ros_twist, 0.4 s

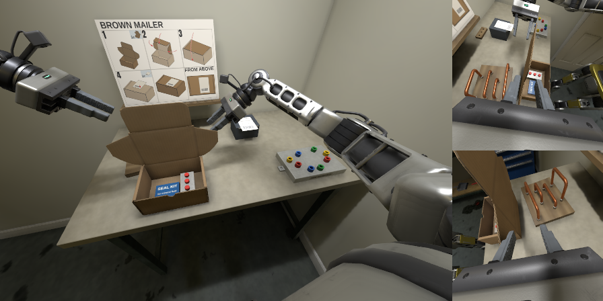R 561 -157 179, 12 76 -64, 99 -16 0, 51. L 552 121 290, -12 -76 -64, -99 16 -1, 30. Base. Head -22 42. Camera 118 -31 471, 69 -28 -67, -37 -93 0

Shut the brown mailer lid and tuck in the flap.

right_twist: {linear: {x: -0.022, y: 0.004, z: -0.014}, angular: {x: 0.00, y: 0.00, z: 0.00}}
right_gripper: {position: 0.051}
left_twist: {linear: {x: -0.019, y: -0.117, z: -0.034}, angular: {x: 0.00, y: 0.00, z: 0.00}}
left_gripper: {position: 0.030}
cmd_vel: {linear: {x: 0.000, y: 0.000}, angular: {z: 0.000}}
head: {pan: 0.00, tilt: 0.00}
